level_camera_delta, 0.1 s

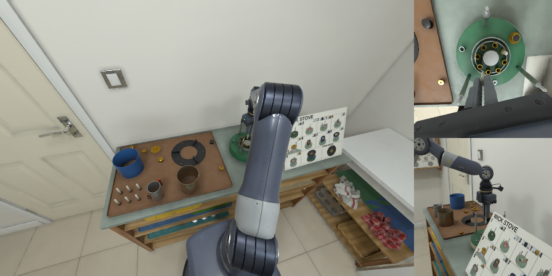R 235 564 608, 0 100 -2, 88 1 48, 8. Base. Head -16 45. Camera 747, 0 71 70, 100 0 0

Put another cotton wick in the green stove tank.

R543517518500487500492 B500500500
